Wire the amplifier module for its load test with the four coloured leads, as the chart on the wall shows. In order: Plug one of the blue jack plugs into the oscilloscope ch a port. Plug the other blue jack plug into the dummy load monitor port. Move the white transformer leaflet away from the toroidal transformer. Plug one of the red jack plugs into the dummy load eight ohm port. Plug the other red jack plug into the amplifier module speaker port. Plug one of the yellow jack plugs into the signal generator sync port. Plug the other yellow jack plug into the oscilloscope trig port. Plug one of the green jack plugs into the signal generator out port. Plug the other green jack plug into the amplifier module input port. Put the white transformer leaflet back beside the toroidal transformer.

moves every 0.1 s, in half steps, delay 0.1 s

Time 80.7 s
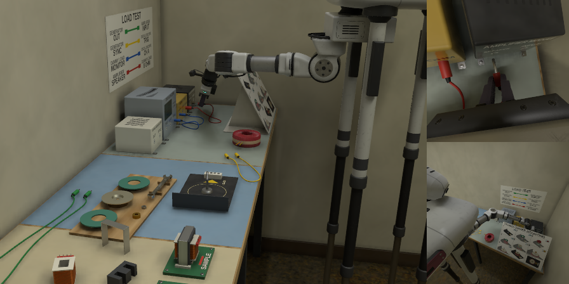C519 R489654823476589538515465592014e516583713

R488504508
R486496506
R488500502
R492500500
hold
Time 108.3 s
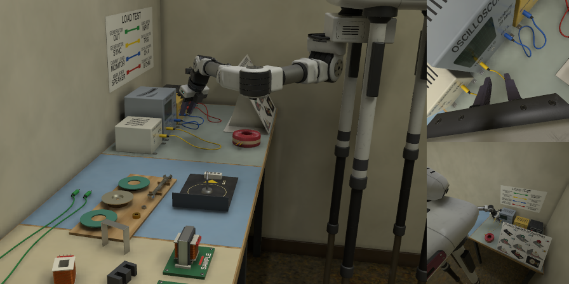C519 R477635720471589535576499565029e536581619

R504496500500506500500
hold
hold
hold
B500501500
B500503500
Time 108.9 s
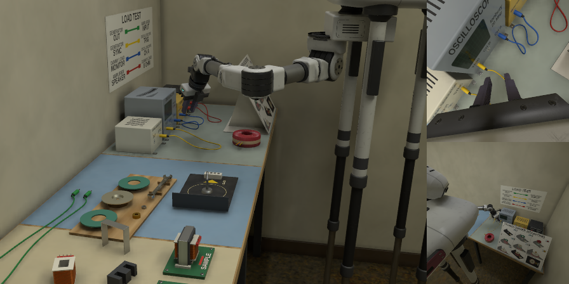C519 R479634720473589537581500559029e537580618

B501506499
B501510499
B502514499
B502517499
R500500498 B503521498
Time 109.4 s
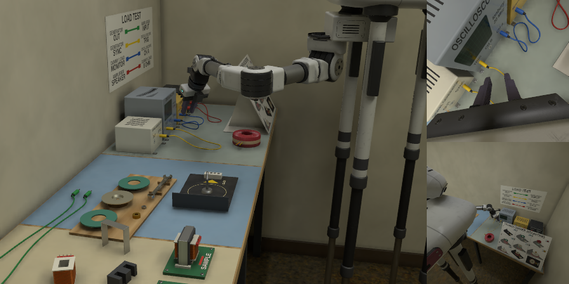C519 R478634717473589537581500559029e536580615

B503524497
B504527497
B504529497
B504532497
B504535497
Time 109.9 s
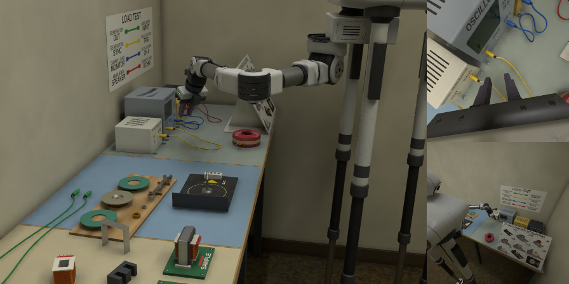C519 R476634706473589538581500558029e533580604

B505537497
B505540496
B506542496
B506544496
B506545496
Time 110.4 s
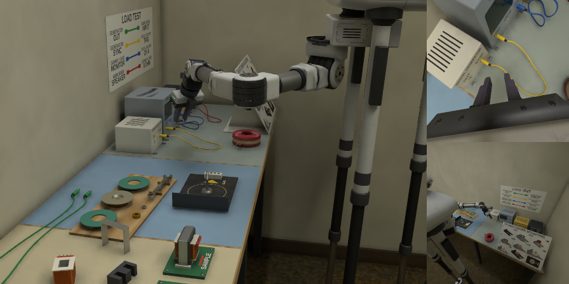C519 R473634690474589538582500557029e528580587

B506546495
B506547495
B506548495
B506549495
B507549495
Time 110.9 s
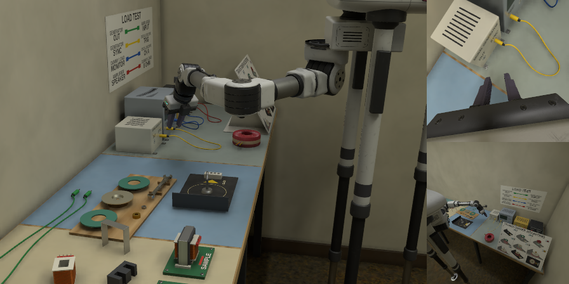C519 R469634670475589538583500556029e522580566

B507549496
B507549496
B506549495
B506548495
B506547495
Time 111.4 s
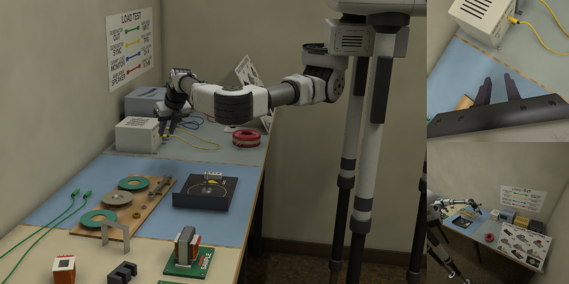C519 R464634649475589539584499555029e516580544

B506546496
B506544496
B506542496
B505540496
B505539496
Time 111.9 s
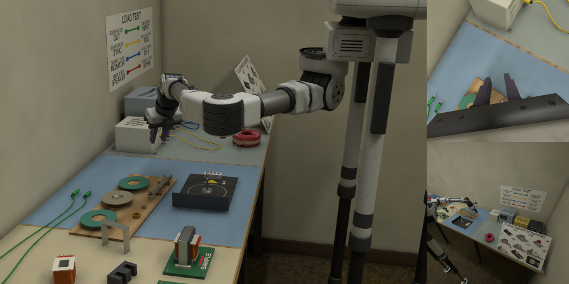C519 R459634629476589539585499553029e509580524

B504536497
B504534497
B504531497
B504528497
B504525497
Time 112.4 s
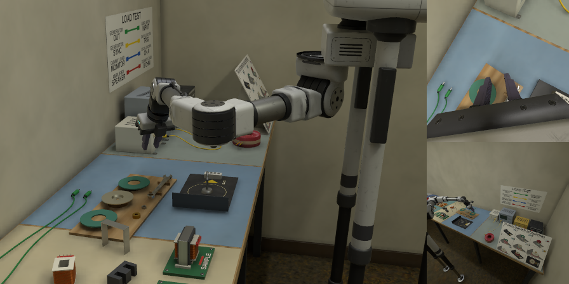C519 R455634614476589539585500552029e504580508

B503522498
B502519498
B502515499
B502511499
B501508499
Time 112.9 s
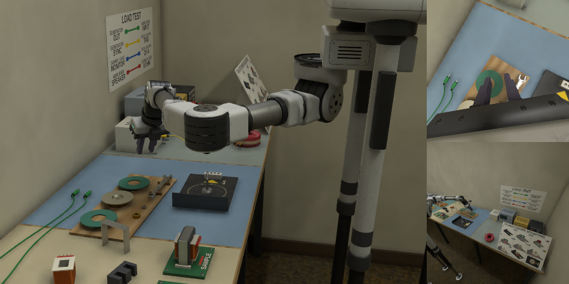C519 R452634605477589540586499552029e501580498

B500505499
hold
hold
hold
hold
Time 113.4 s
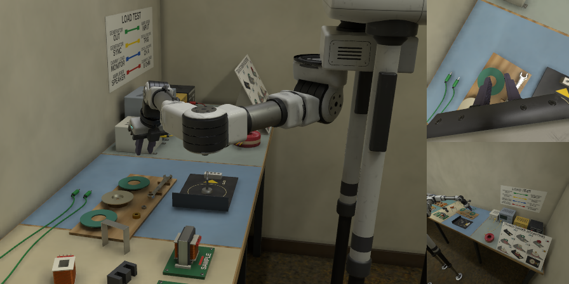C519 R452634603477589540586499552029e500580496

hold
R474502485500512500500
R447504473498526500500
R423506460496536498500
R417508456496540498500
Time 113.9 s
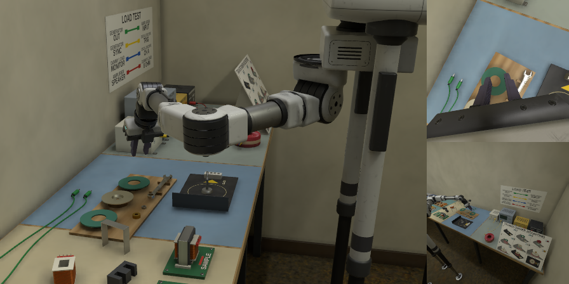C519 R447634601480589541589500545029e500582496

R413508454496540498500
R413508454498542500500e475514536
R417516454496542500500e471510543
R421528456496542502500e467510551
R431546463496540502500
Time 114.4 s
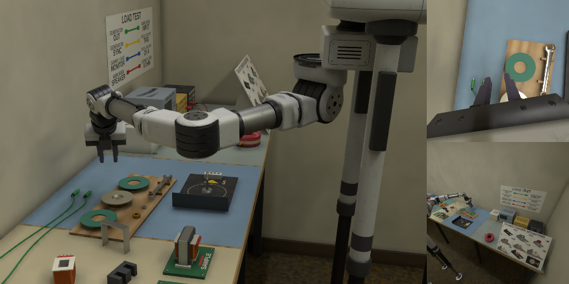C519 R426637589497590543599498511029e495585504

R439554467496538502500
R455552473496532502500
R466540479498522502500
R482522490498512502500
hold
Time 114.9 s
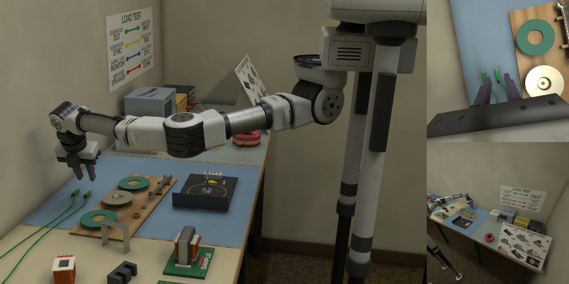C519 R413648582509591540598499481029e488591517

hold
R500500498
hold
hold
hold
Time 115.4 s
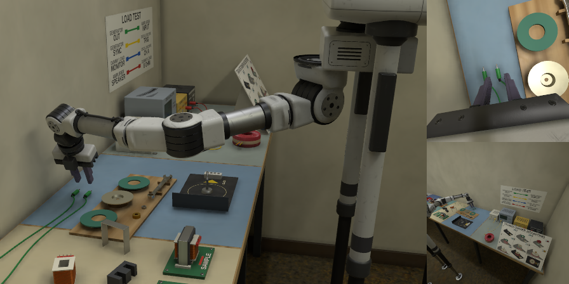C519 R412649581509591540598499479029e487591518

R500522508
R502544516
R504556518e498520514
R502546512e500516510
R502534504
R502526502
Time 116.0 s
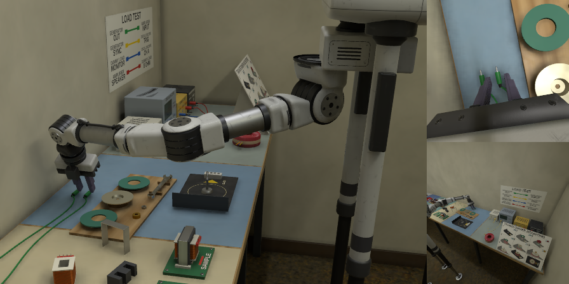C519 R412658584509591539598499480029e487594521

R500514500
hold
R500500500
R500500498500500500472
hold
hold
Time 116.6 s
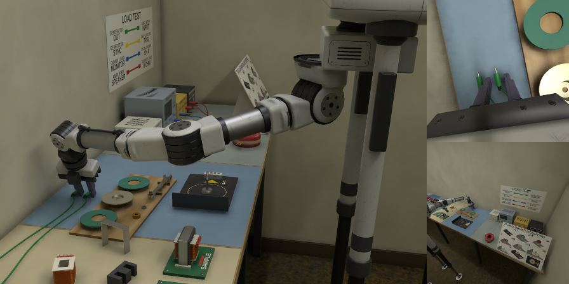C519 R412662584509591540598499479029e487597521

hold
hold
hold
hold
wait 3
R500468502500494500500
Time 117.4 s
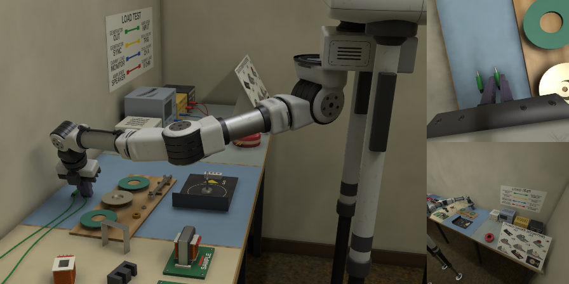C519 R412662584509591540598499479010e487597521

R500436508500486500500
R503426534500474500500e500462482
R511446568500466500500e496468496
R516468594500462500500e492478510
R518484604500462500500e490486522
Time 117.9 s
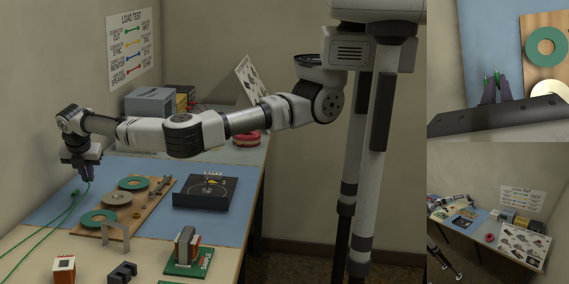C519 R413650590502592540600499495010e487591519

R518492606502462500500e485486532
R518492608502462500500
R518492606502460500500
R518492606500460500500
R520492604500460500500e483476562
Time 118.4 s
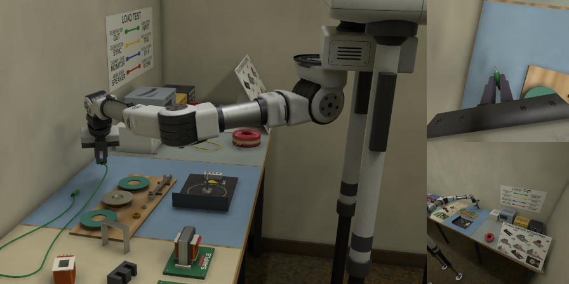C519 R417647617489592539596499528010e484587527

R522492602500460500500e483474570
R530490597500460500500e487470566
R540488589500460500500
R552484577502460500500
R565484567502460500500
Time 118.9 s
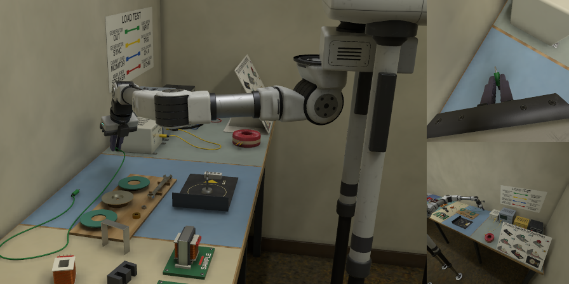C519 R424645641476592532581500559010e480581543

R577484556500462500500
R587482548500462498500e499468542
R589480548500460498500
R585480552500460498500
R577482564500460500500
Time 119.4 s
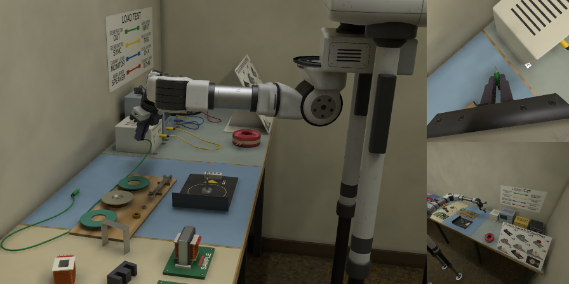C519 R442640655467592523557500582010e479574554

R565486571500460500500
R554486579500462500500e518490606
R544488581500464500500e524494604
R535490569500472500500e526492593
R523496550500480500500
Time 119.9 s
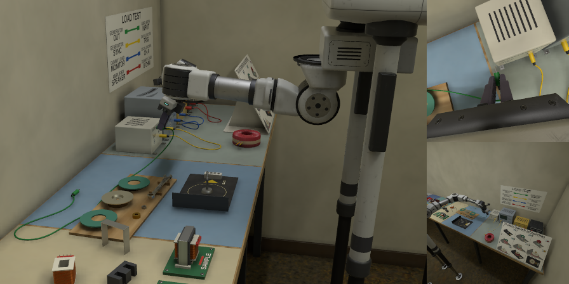C519 R458636673461592510527501596010e483572578

R512496524502488500500
R504496508
hold
hold
hold
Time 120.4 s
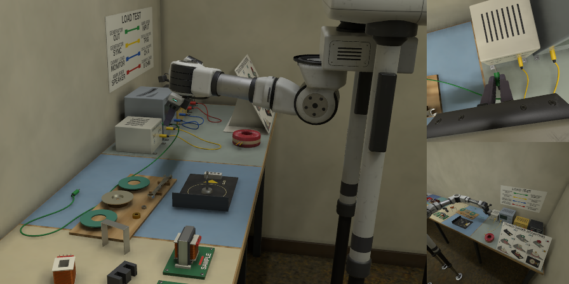C519 R461636680460591507517500599010e486572586

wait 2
R496524500
R494548498
R494566496
R494564496
R496556496e500524500
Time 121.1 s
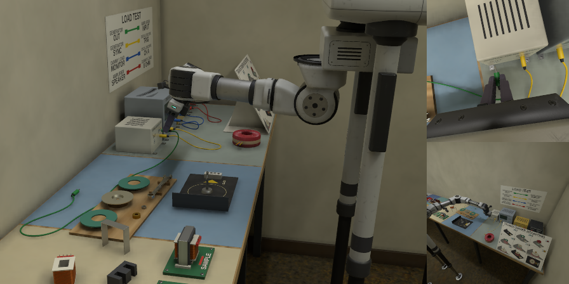C519 R460643680460592507517500599010e485576586

R496546498
R498528498498502500500
hold
R500500500500500500500
hold
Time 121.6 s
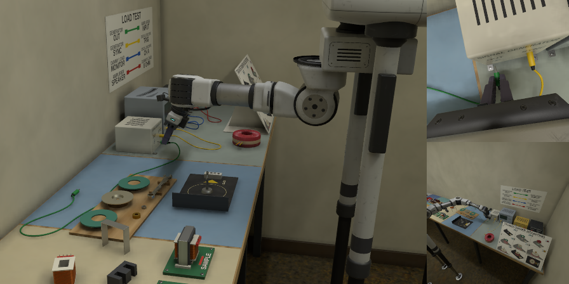C519 R459653679460592506518501598010e486581587

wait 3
R496502506
R490502512500498500500
R488502512
R486500506
R488500504
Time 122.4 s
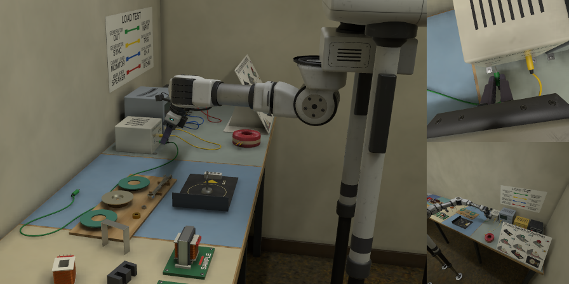C519 R458653681460592506516501599010e486581589

R488498502
R492500502
hold
hold
R490500502
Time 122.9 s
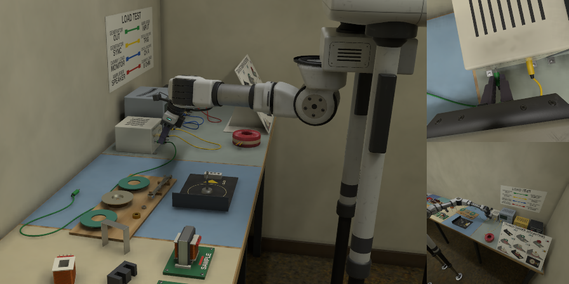C519 R456653681461592506517501599010e487582589

R482498504
R478498504
R478500504
hold
R482500504
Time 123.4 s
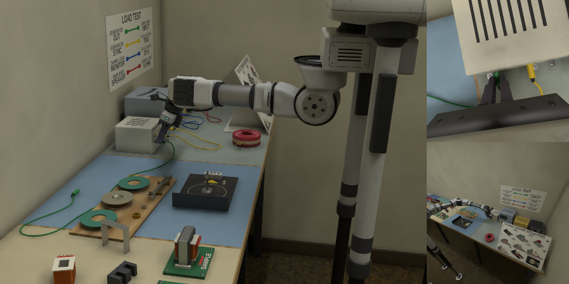C519 R453653682461592506516501599010e487582590

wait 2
R496500500
R504500498e498488498
Re498492496
hold
R504500498
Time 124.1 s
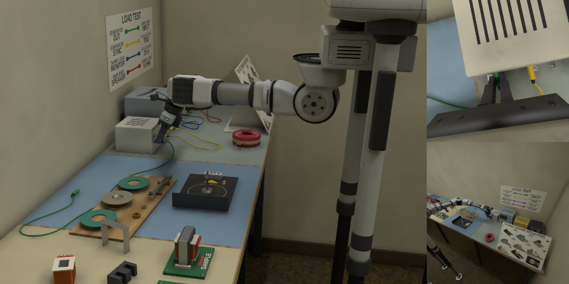C519 R453653682460591506516500599010e487582590

hold
hold
R502500500
R500500500498500498518
R498500500
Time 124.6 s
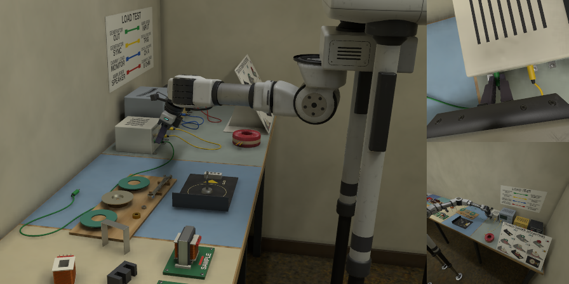C519 R453653682460591506517501599010e487582590

hold
hold
hold
hold
R506474486500504500532
R511452470502512500500
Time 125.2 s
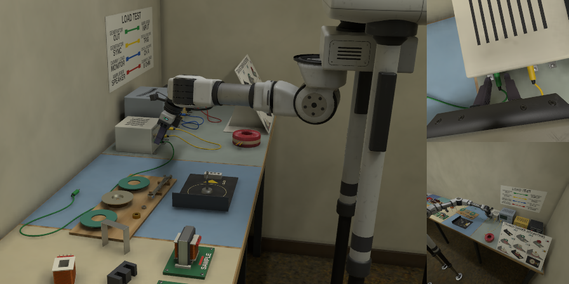C519 R453653681461592506517501599035e487582590

R503452444502524498500
R494476424500534498500
R480492414498538498500
R470496415498540498500
R462500415500540498500
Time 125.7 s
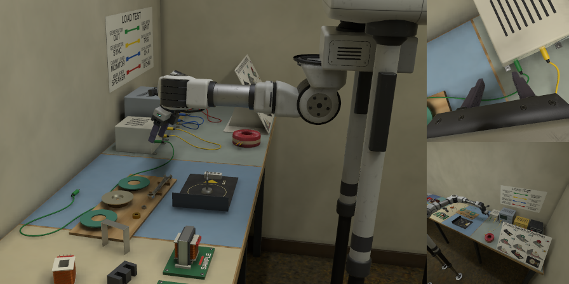C519 R452645665464592516540500592060e481578570

R456502417500540498500
R454504417500538498500
R452502419498538500500
R452504417498540500500e508480418
R452504417500540500500e509480426
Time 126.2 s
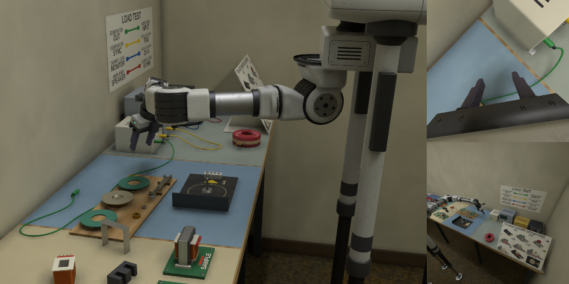C519 R441645645473593526569500573060e480580545

R450502415500540500500e513492428
R452506415500540500500
R450502417498540500500
R454506417498540500500
R454504417498540500500
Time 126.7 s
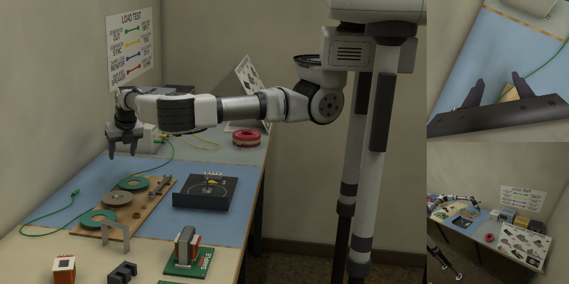C519 R429646624484593534589499545060e483580527

R452506415500540500500e513520468
R452506415500540500500e510512476
R452506415498540500500
R454508415498540500500
R454506415500540502500
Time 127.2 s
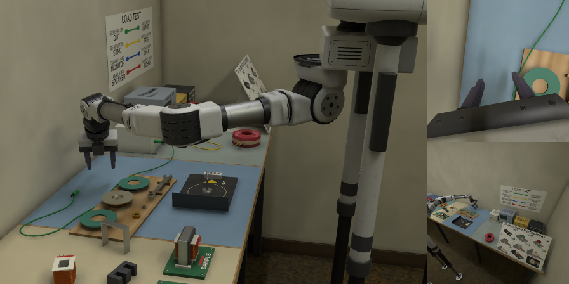C519 R418648602497593537599498512060e486585520

R456508417500538502500
R456506421498536502500
R465504439498530500500e491498528
R475504455500522500500e492494524
R488502478
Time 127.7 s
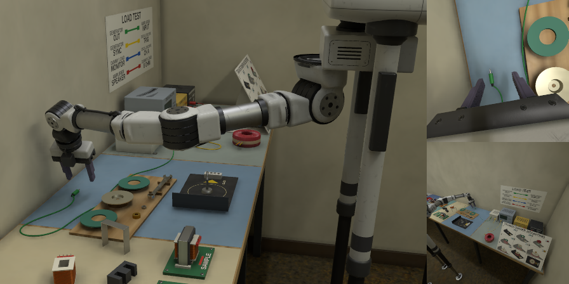C519 R408649584508593537598499482060e485588524

R494500490
hold
hold
hold
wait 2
R500522510498502500494
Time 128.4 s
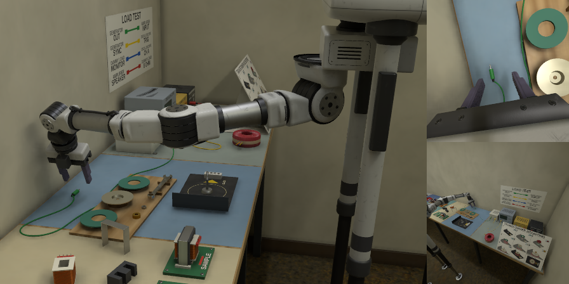C519 R407649582509593537598499480060e484588525

R500544518
R502554520
R500546512
R500534506
R500526502
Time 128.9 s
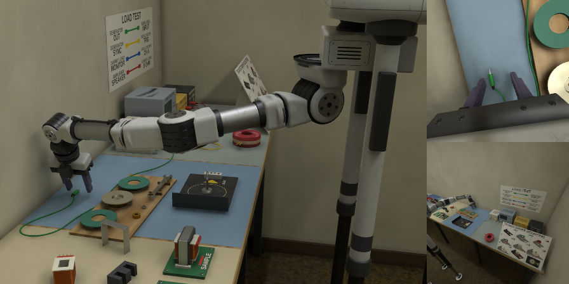C519 R407659585509593536598499479054e484592529

R500514500
R500506500
hold
R500500500500500500460
R500500500500500500460
R500500500500500500460
